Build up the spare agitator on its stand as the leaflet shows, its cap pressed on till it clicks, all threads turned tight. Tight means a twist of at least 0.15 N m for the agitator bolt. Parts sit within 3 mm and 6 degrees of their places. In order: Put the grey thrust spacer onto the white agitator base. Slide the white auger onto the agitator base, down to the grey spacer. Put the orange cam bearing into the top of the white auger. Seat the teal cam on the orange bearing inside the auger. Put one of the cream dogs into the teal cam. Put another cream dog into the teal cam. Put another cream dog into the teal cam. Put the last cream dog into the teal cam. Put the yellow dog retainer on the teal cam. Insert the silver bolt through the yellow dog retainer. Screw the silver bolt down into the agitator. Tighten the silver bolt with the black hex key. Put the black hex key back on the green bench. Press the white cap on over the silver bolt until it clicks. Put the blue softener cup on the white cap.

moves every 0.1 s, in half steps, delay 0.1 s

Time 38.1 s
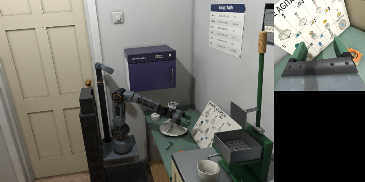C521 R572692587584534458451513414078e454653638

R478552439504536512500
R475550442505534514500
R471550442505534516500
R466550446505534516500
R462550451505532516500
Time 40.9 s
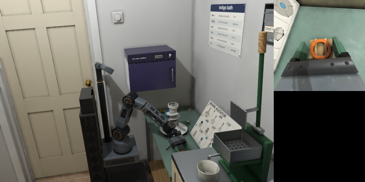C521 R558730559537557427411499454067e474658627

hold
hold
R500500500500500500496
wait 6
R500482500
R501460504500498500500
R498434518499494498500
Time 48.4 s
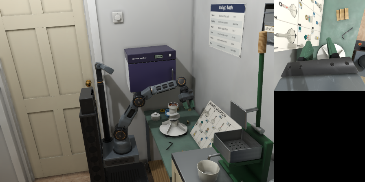C521 R580678615520583448408497461042e490664640

R542576561480516492500
R540576562478514494500
R539576561478514494500
R539578561478514494500
R538578559479514495500
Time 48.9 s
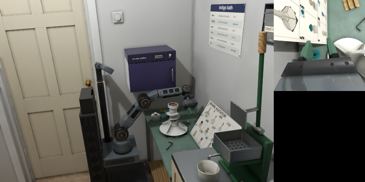C521 R591698631516570430403498475042e500672649

R533576555479512495500
R530572548482512496500
R522558534488508497500
R512540521493504500500
R504520509
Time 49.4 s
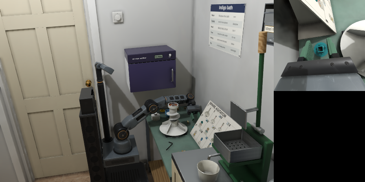C521 R599717644511556418401498486042e513690659

hold
hold
hold
R500512490
R503524483
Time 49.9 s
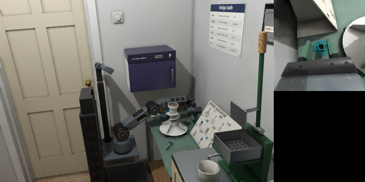C521 R600720645510555417401497486042e514693660

R504532482
R503534488
R501530492
R499524496
hold
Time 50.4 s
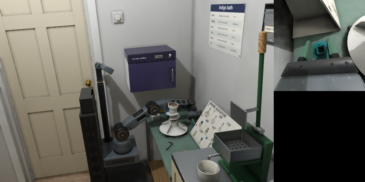C521 R600728642510555417401497486042e515693659

R500504500
hold
hold
R500498500499500498475
hold
R500500500500500500500
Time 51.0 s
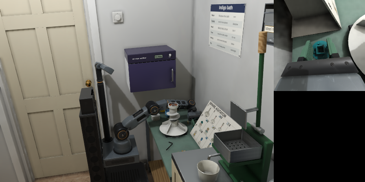C521 R600729641510554417401498487041e515693659

hold
hold
hold
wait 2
R500478500502500499490
R498454497503500498500
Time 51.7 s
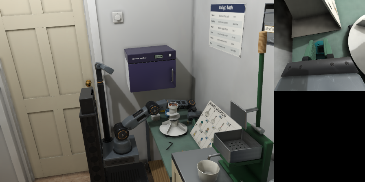C521 R600729642510554417401498487025e515693659

R490426490511504492500
R485414483521506488500
R478410479527506483500
R474418477529508479500
R471426469530510476500
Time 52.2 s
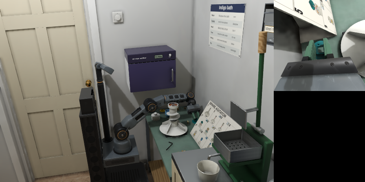C521 R597711639513564424401508490024e509683655

R475430462527508473500
R478434439522508469500
R484440420514510468500
R489450402505510469500
R493460394498510470500
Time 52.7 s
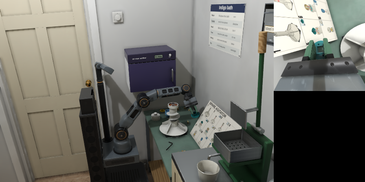C521 R591693625525574438406534503024e496668645

R495466387489508471500
R496468389482504471500
R495462397479498471500
R493456411477492472500
R494452437474486474500
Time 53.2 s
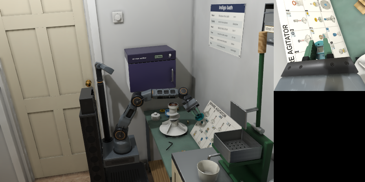C521 R590684597541559430419559502024e486662637

R497452462472480478500
R501454487474476482500
R504458505477474485500
R505462516476472488500
R505466524476470490500
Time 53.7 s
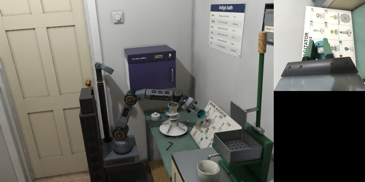C521 R589672588563533430434571474024e475657636

R503470532478468494500
R503474538478468496500
R500480542477466499500
R498486546478466501500
R495490548480468502500
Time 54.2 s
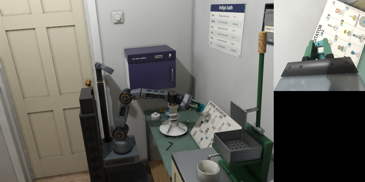C521 R590664596583515446450565443024e466655637

R495494551479468505500
R493500552479468508500
R489504553480468510500
R484504553481468511500
R480506551479468512500
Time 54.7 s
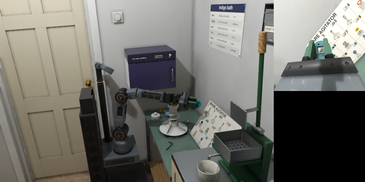C521 R588663610595512470468550419024e458653638

R476508549479468512500
R472506547479470515500
R467506546480472520500
R462506543478474521500
R456502542478474521500
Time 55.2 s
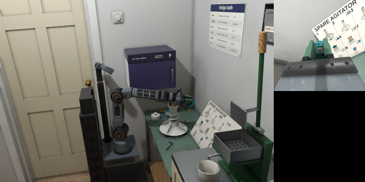C521 R582664623598521495488530405024e450653639

R452500542478474521500
R446500544478476524500
R440500546479478525500
R434498545479482525500
R434500542479484522500
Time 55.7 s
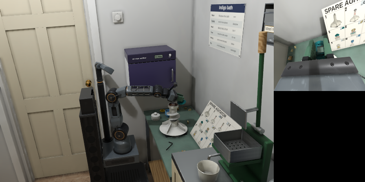C521 R568665635591540510507510401024e440653641

R448510530484488519500
R466518515489494513500
R485514506
hold
hold
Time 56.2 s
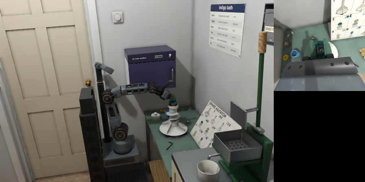C521 R556667642583554512515499401024e432655641

hold
R502506499
R502512499
R500512500
R500508500
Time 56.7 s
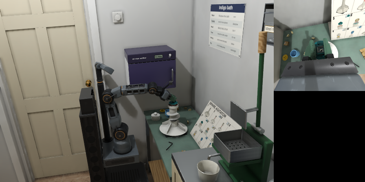C521 R557669641583554512515499401024e432655641

R500506500
hold
hold
hold
R500510500
R500518500
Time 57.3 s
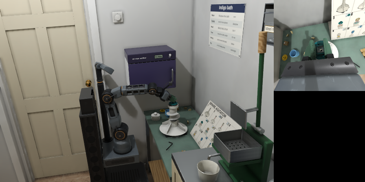C521 R557670641583554512515499401024e432655641

R500522500
R500520500
R500512500
hold
hold
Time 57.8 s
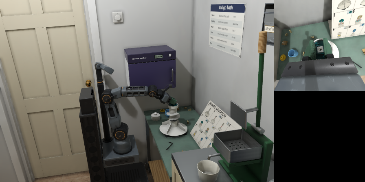C521 R557675641583554512515499401024e431655641

hold
R500500500500500500516
hold
hold
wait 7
R500482500500500500503
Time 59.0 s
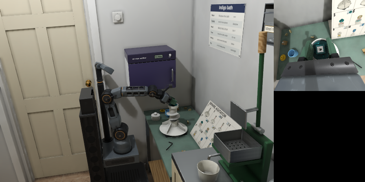C521 R557675641583554512515499401040e431655641

R506462501504500499500
R525454507513500493500
R544460513523502488500
R554474510530504483500
R557486503532506482500
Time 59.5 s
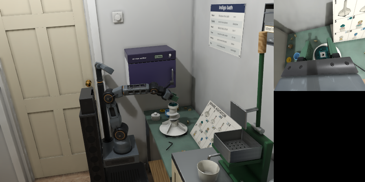C521 R561666643586549516514508401043e436654641

R558490498532510482500
R555490495532514482500
R549488489532516482500
R547486486530516483500
R543482484530518483500
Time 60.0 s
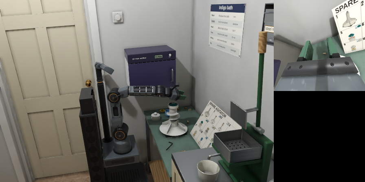C521 R576663642594530518507534406043e445653640

R542482482528520485500
R538484480529522486500
R535486477528522487500
R531486475527524490500
R530488473527526490500
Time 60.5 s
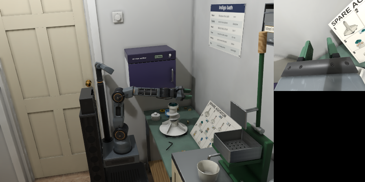C521 R586659637599514505496557418043e453653639

R527490473527526493500
R526494471526526496500
R524498472526526498500
R520504473528528502500
R516510474528528504500
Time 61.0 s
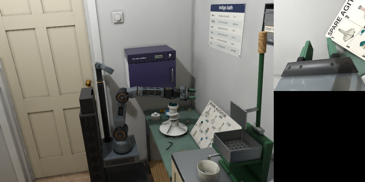C521 R594658629598510484482576437043e460654639

R516512474526528506500
R512518476525526507500
R511522477524526510500
R508524480525526514500
R504530482525526517500
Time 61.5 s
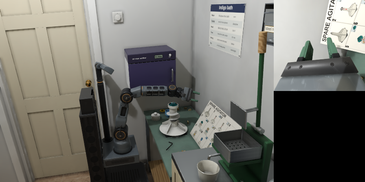C521 R597662623591522464464586463043e468655640

R499532486523524518500
R499534488522522521500
R497534492522520524500
R494534495522518526500
R489532495520516528500
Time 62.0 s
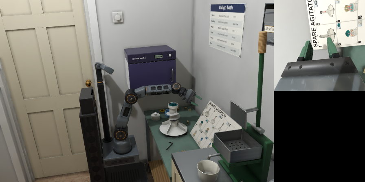C521 R597670619575547454444582492043e476658640

R488532497518516529500
R486538505515512531500
R490544517515508534500
R493554535511502536500
R495564548507496537500
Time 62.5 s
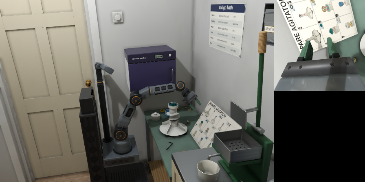C521 R594680621553572456423563511043e485662640

R498572558504492536500
R497574564501490536500
R494578571499488536500
R491578573497486537500
R489578574496486535500
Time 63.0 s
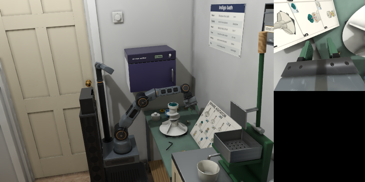C521 R592698636529587461406534507043e496668645

R486578572496486535500
R482578570495488534500
R481574563495488531500
R484560546498490521500
R489542525499494513500
